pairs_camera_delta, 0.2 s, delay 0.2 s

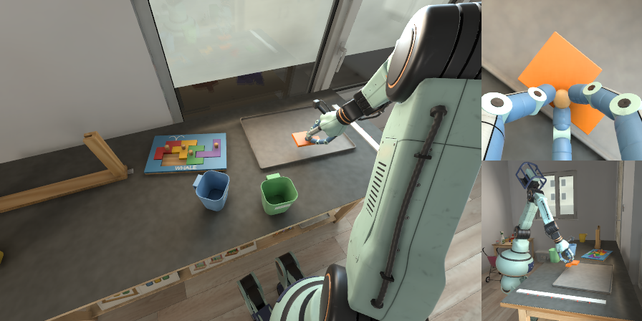R 275 -90 759, -36 33 87, 88 -18 44, 13, tips 0 -15 147, 13 8 146, -11 7 146. Base. Camera 636, 0 -62 -79

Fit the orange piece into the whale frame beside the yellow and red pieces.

position x=-47 y=+0 z=-9 rotation rx=-0.1 ry=+0.7 rz=+0.6 grip=-13 thumb thumb_x=+0 thumb_y=+9 thumb_z=-4 index index_x=-10 index_y=-5 index_z=-5 middle middle_x=+9 middle_y=-5 middle_z=-5
